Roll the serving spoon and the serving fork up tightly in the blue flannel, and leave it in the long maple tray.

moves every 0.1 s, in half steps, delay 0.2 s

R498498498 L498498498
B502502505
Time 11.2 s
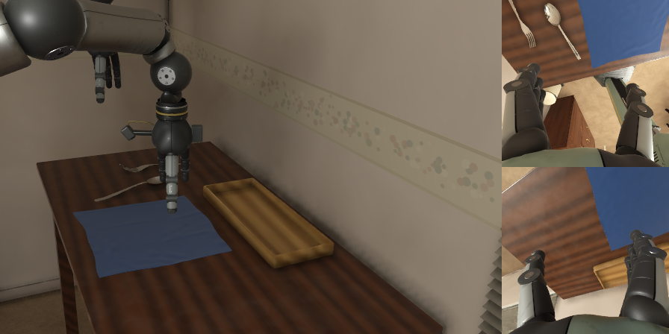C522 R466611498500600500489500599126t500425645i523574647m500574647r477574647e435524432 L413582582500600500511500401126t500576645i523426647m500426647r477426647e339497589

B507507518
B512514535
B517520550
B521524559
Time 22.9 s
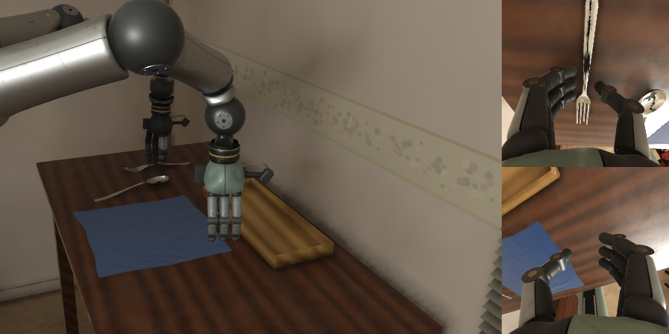C522 R492630496500600500510500401041t500470645i523529646m500529646r477529646e468528432 L432656654493600496543500410028t500524645i523478646m500478646r477478646e377551627

hold
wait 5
L498498500
L498502498
L498506498
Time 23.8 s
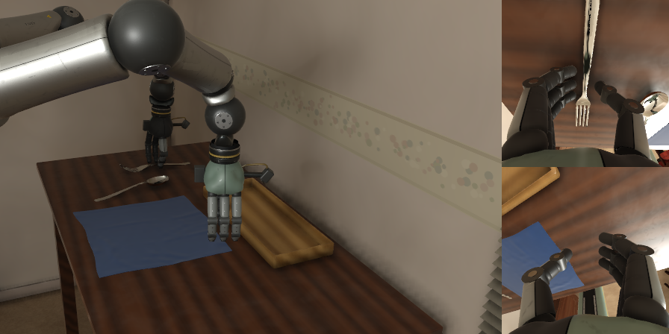C522 R492630496500600500510500401041t500470645i523529646m500529646r477529646e468528432 L432656654493600496543500410028t500524645i523478646m500478646r477478646e377551627

L498508498
L498508498
L498508496
L498496496
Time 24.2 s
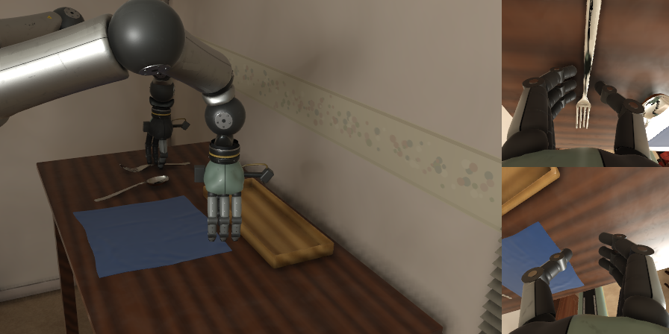C522 R492630496500600500510500401041t500470645i523529646m500529646r477529646e468528432 L432658654493600497543500410028t500524645i523478646m500478646r477478646e377552627

L498496498i500500501
hold
hold
hold
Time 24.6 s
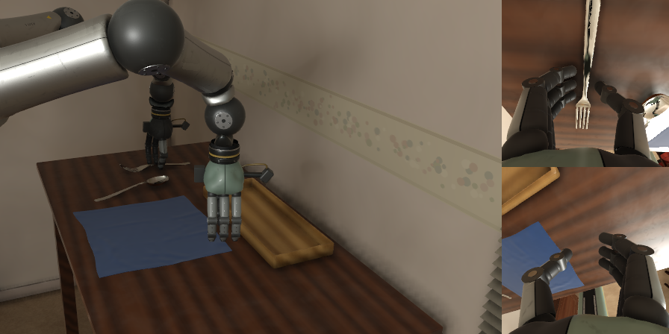C522 R492630496500600500510500401041t500470645i523529646m500529646r477529646e468528432 L432658654493600497543500410028t500523645i523478646m500478646r477478646e377552627

hold
Lt500497500i500503500m500503500r500503500
Lt500495500i500505500m500504500r500504500
Lt500495500m500504500r500504500
Lt500495500i500505500m500504500r500504500
Lt500495500i500505500m500504500r500504500
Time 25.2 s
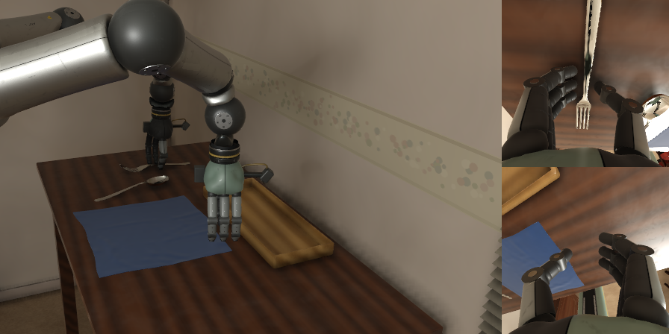C522 R492630496500600500510500401041t500470645i523529646m500529646r477529646e468528432 L432658654493600497543500410023t500521645i523481647m500481646r477481646e377552627

Lt500495500i500505500m500504500r500504500
Lt500495500i500505500m500504500r500504500
Lt500495500i500505500m500504500r500504500
Lt500495500i500505500m500504500r500504500
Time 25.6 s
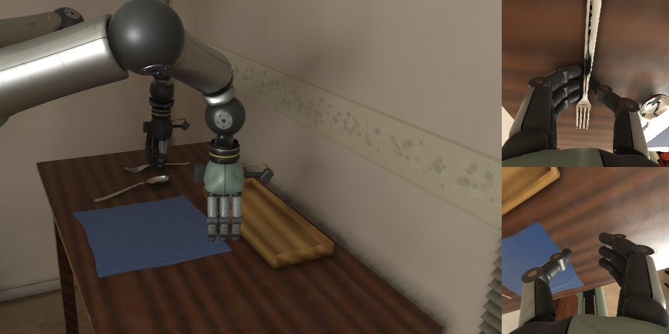C522 R492630496500600500510500401041t500470645i523529646m500529646r477529646e468528432 L432658654493600497543500410013t500515645i523486647m500485646r477485646e377552627

Lt500499500i500502500m500505500r500505500
Li500500499m500505500r500505500
Lt500494498i500503499m500502499r500502499
Lt500481491i500509496m500507496r500507496
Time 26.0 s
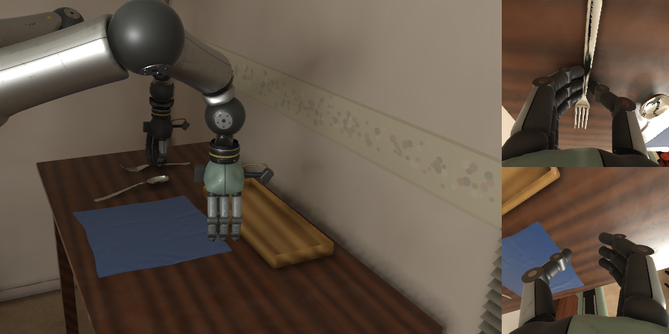C522 R492630496500600500510500401041t500470645i523529646m500529646r477529646e468528432 L432658654493600497543500410007t500513646i523488647m500489647r477489647e377552627

Lt500471483i500515494m500513494r500512494
Lt500468479i500518492m500516492r500515492
Lt500472482r500516493
Lt500479486i500512495m500513494r500510496
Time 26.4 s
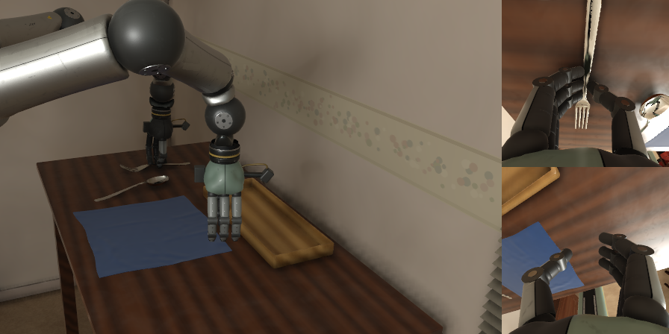C522 R492630496500600500510500401041t500470645i523529646m500529646r477529646e468528432 L432657654494600497543500410000t500505642i523492645m500491646r477492645e377551627

Lt500479486m500514494r500510496
Lt500478486i500512495
L498496496
L498478496
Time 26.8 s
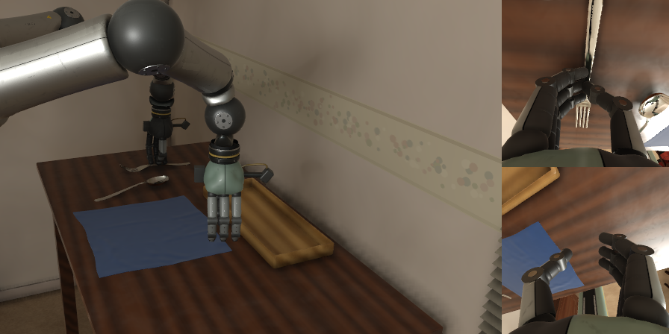C522 R492630496500600500510500401041t500470645i523529646m500529646r477529646e468528432 L432657654493600497543500410000t500503641i523495644m500491645r477495644e377551627

L500456488500496500500
L501436468502486500500
L504436442502472500500
L507452418500460500500
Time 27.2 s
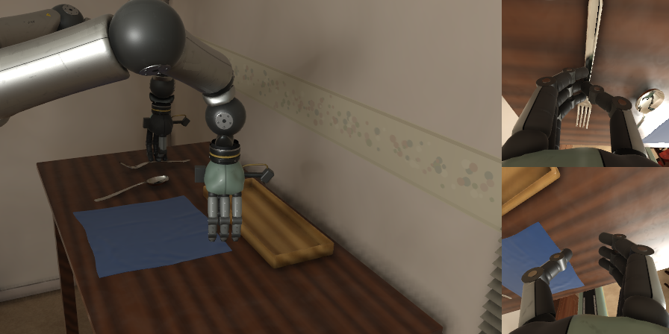C522 R492630496500600500510500401041t500470645i523529646m500529646r477529646e468528432 L433651652493600496546500411000t500502641i523495645m500491646r477496644e374547627

L508470400500454500500
L510486394500450498500
L510496392500448500500
L510498390498446500500
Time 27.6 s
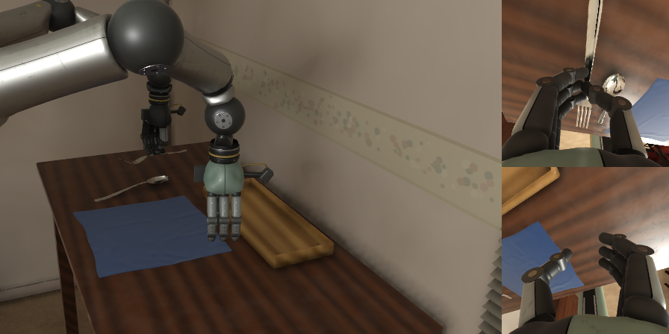C522 R492630496500600500510500401041t500470645i523529646m500529646r477529646e468528432 L435642633495600495570500429000t500502641i523495645m500491646r477496644e370544629

L512498391498446500500e522504491
L510498392500446500500e529490485
L510498392500448498500e535492481
L510498392500448498500e535504483
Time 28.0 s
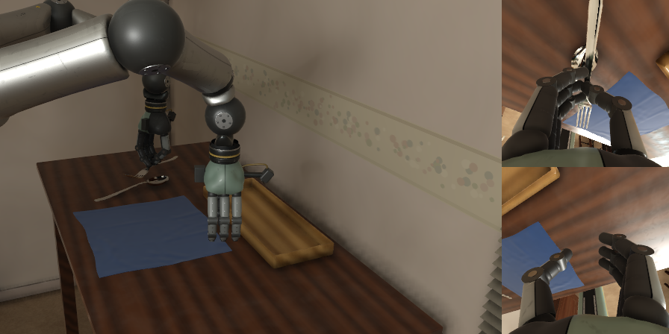C522 R492630496500600500510500401041t500470645i523529646m500529646r477529646e468528432 L437642609497600494593500463000t500502641i523495645m500491646r477496644e374544627

L510498392498446500500e543512478
L510498392498446500500e547510474
L510502390498446500500e553510468
L510506394500444500500e558500460
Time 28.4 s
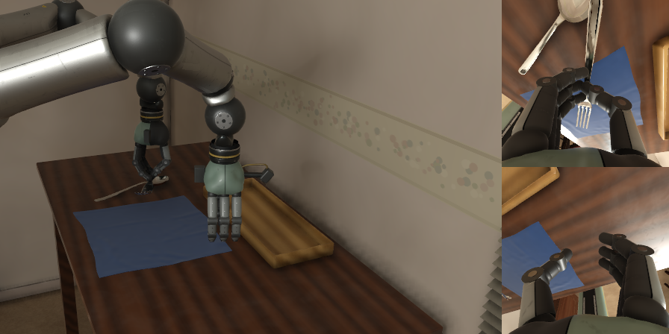C522 R492630496500600500510500401041t500470645i523529646m500529646r477529646e468528432 L440642585500600493600500502000t500502641i523495645m500491646r477496644e382546623

L508514400500450500500e558502458
L507530414498466498500e554518456
L505540434498480498500
L502536454498488500500
